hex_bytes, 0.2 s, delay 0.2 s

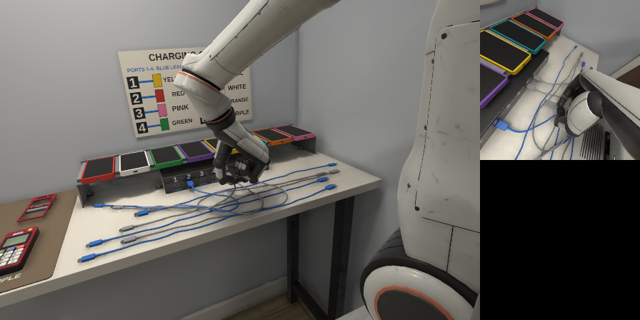R -38 302 621, -29 95 12, 88 22 42, 0, tips 22 58 155, 26 75 158, 10 64 89, -15 62 79, -32 59 72. Base. Camera 343, -2 36 93, 100 7 0

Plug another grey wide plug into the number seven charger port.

8AE9D88277FC80F870FFF800800800800800800800800800800800800800800800800800800
